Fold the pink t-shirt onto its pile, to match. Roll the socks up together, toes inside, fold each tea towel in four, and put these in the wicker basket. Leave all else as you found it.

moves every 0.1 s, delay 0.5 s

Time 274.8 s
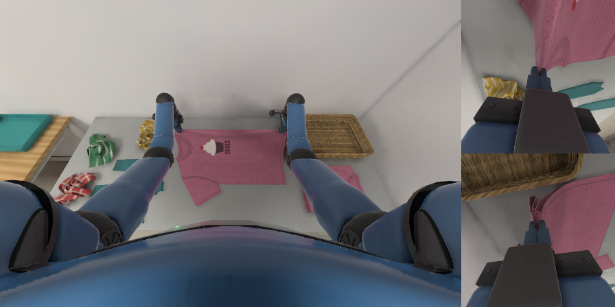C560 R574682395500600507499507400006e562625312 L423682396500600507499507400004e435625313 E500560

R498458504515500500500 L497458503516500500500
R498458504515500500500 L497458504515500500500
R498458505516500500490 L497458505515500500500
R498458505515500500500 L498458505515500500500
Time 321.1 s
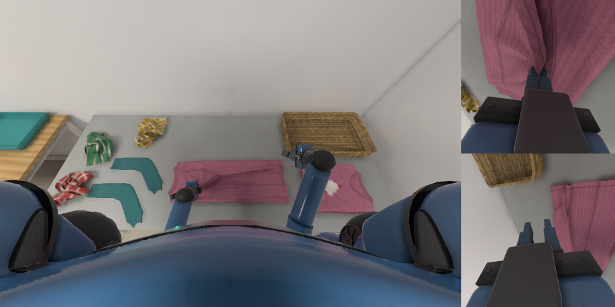C560 R574661343501582558499558418024e551653243 L450717320500588547508547412023e440647216 E500560

L500484493
L500489496
L500496499
hold
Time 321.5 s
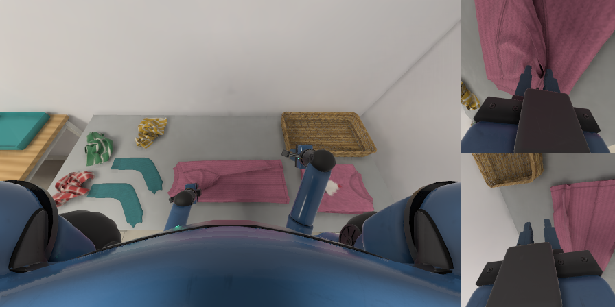C560 R574661343501582558499558418024e551653243 L450714316500588547508547412026e439645211 E500560

hold
hold
hold
L498497503498500500500
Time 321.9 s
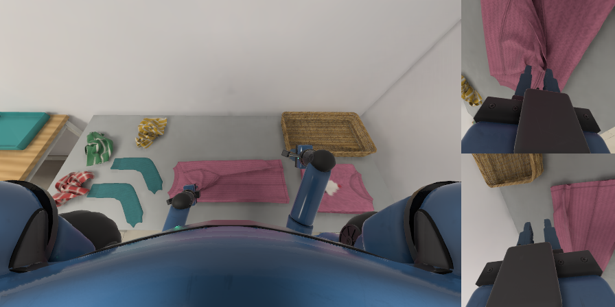C560 R574661343501582558499558418024e551653244 L450710314500588547508547412026e439644208 E500560

L496493507496501500500
L495487511493502501500
L493483514490502501500
L490479519487503501500
L489476521485503501500
L490476520486503501500
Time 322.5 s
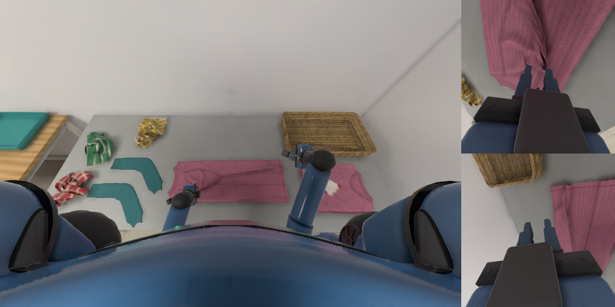C560 R574661343501582558499558418024e551653244 L450709315500589545507545411026e440645211 E500560

L491480516489503501500
L493485512492502501500
L496490507494501501500
L498495503
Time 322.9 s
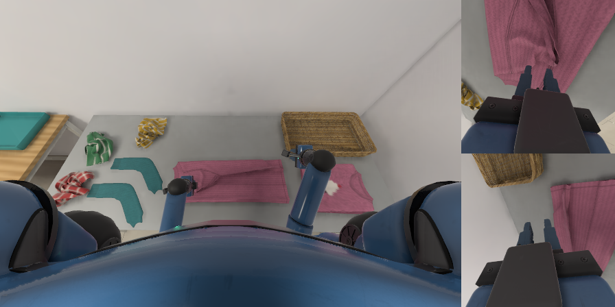C560 R573661343501582558499558418024e551653244 L446700323501596528503528404026e444651227 E500560

L499498501499500500500
hold
hold
B500500499
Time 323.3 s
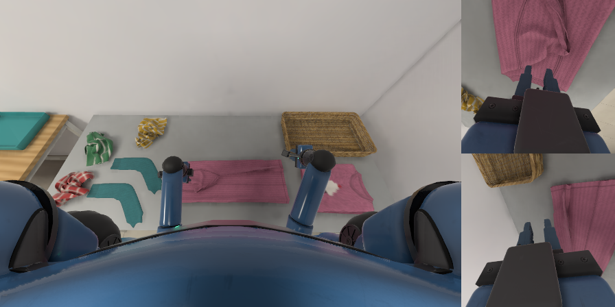C560 R574661343501582558499558418024e551653243 L443693328500599516500516401026e445653242 E500560

B500498492
B499495480
B498493465
B498490452
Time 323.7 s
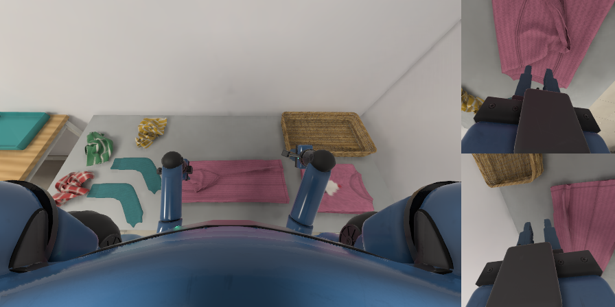C560 R574661343501582558499558418024e551653243 L442692329500599514499514401026e445653243 E500560

B498488442
B497486435
B496485429
B496485428
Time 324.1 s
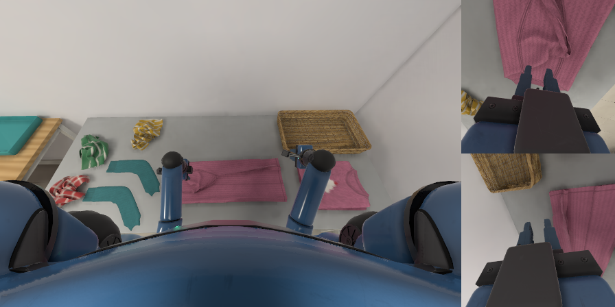C560 R574661343501582558499558418024e552653243 L443693329500599514499514401026e446653243 E500560

B496486430
B497486434
B497488442
B498490453
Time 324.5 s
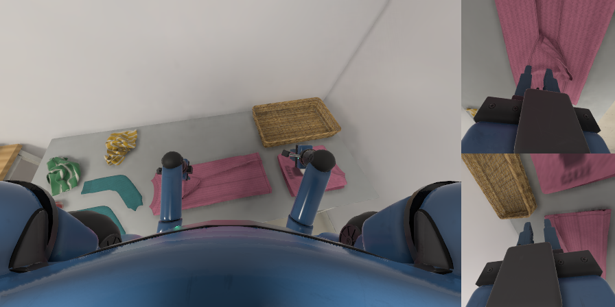C560 R574661343501582557499558418024e551653243 L442693328500599514499514401026e445653243 E500560

B498493466
B499496480
hold
hold
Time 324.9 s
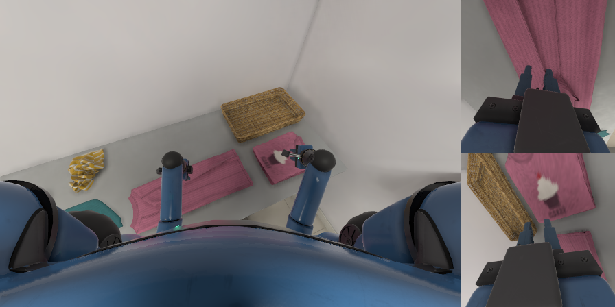C560 R573661343500582558499558418024e550653245 L442692329500599514499514401026e443653242 E500560

hold
hold
hold
hold
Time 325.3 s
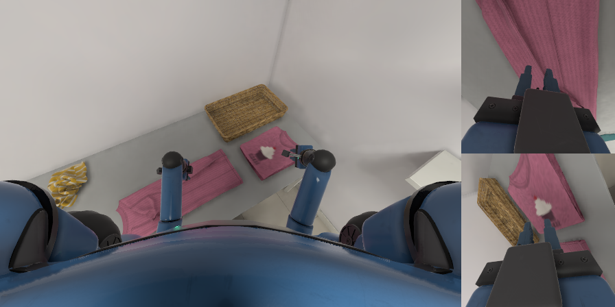C560 R573661343500582558499558418024e550653244 L442692329500599514499514401026e444653243 E500560

hold
hold
hold
R497501500500498499512 L501500502500501500510
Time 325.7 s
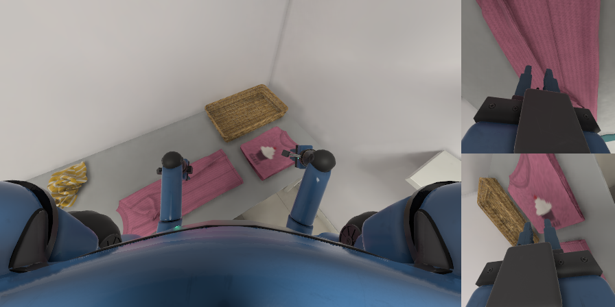C560 R574661343501582558499558418024e551653243 L442693329500599514499514401026e445653243 E500560

R495503499499495499500 L503500504500502500500
R492504498499493498500 L506500507499504501500
R489505498499490498500 L508500509499505501500
R486508498498487497500 L509501511499506501500
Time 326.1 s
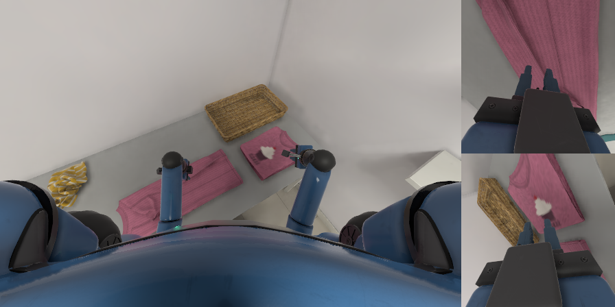C560 R574661343501582558499558418024e551653244 L442693329500599514499514401026e445653243 E500560

R484509498497485496500 L510501513498508501500
R482509497497485496500 L511501514498508501500
R482509497498484496500 L511501514498508500500
R483509497498484496500 L511500514498508500500
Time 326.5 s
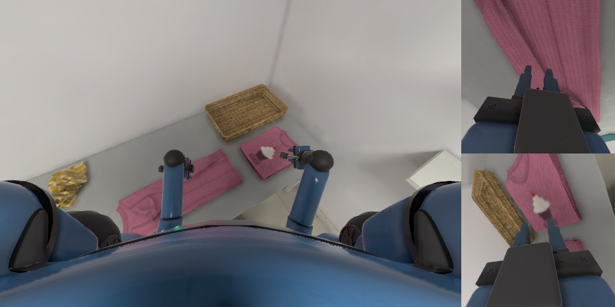C560 R569663342496583556512556418036e551653243 L445693332500599513493513401036e444653246 E500560

R483509496498485496500 L511500514499508501500
R483509496498485496500 L511501513499508501500
R483509497497484496500 L511501513498508501500
R483509497497484496500 L511500514498508501500
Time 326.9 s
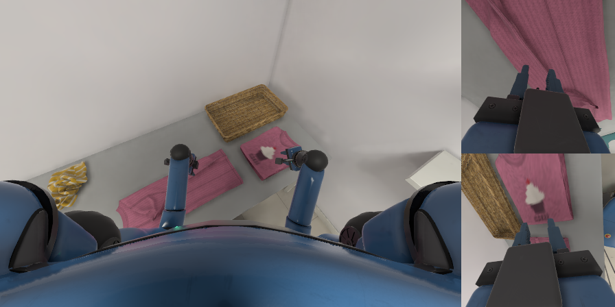C560 R562668341488585551535551422036e551653242 L450693338500600509480509402036e445653254 E500560

R483509497498484497500 L510500514499508501500
R483509496498484497500 L511501514499508501500
R483509496497485496500 L511501514498508501500
R483509497497485496500 L511500514498508500500
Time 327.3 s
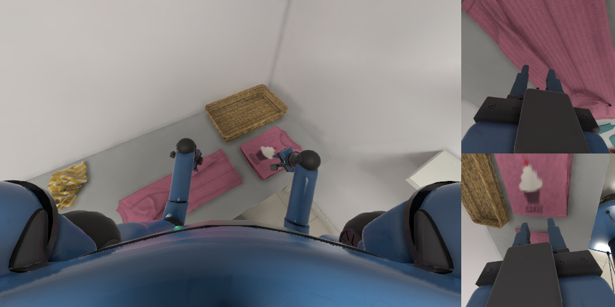C560 R554672340483588544556546431036e551653242 L455694344499600507468506405036e446652262 E500560

R483509497498484496500 L511500514499508500500
R484509496498484496500 L511501514499508501500
R484509496498484496500 L511501514498508501500
R484509496497485496500 L511500513498508501500
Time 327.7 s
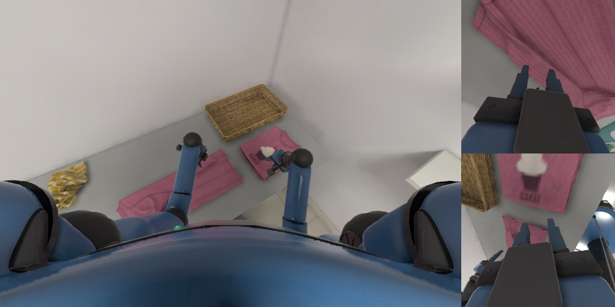C560 R546676338479591536573539444036e552653243 L460694350498600504457503410036e448651269 E500560

R484509496497485496500 L511500513499508501500
R484509497498484496500 L511501514499508501500
R484509496498484496500 L511501515498508501500
R484509496497484497500 L511500514498508501500
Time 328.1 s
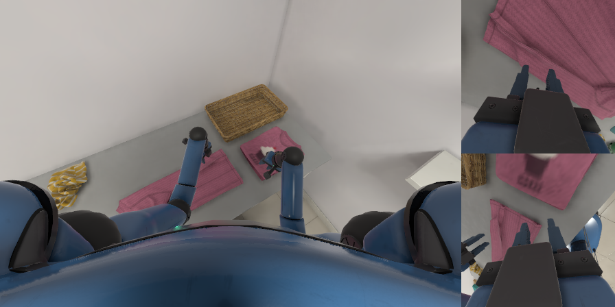C560 R540680337477593529586533461036e552653245 L464695356498600502447501415036e450649277 E500560

R484508497497485497500 L510500514499508500500
R484508497498485496500 L510501514499508500500
R484509496498484496500 L511500514499508501500
R485509496498484496500 L511500513499508501500
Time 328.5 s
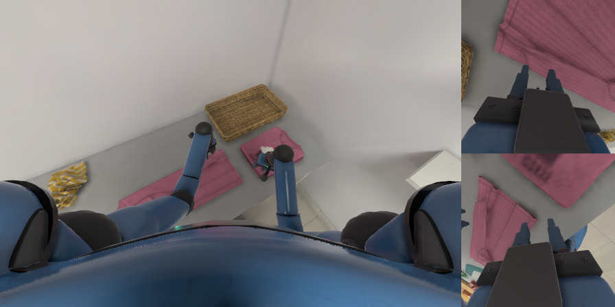C560 R533684335477595519595526481036e552653248 L469695362496600500437498422036e453645285 E500560

R485508496498485496500 L511500513498508501500
R485509496497485496500 L511501514498507501500
R485509497497484496500 L511500514499508501500
R485509497498484496500 L511500514499508501500
